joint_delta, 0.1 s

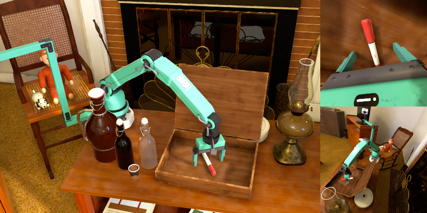R joints -22 48 80 57 38, 502 202 25, -7 -3 -100, -27 -96 5, 107. Camera 1433 -479 1129, -73 37 -58, 49 87 -6

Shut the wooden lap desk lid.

R500499501500500503
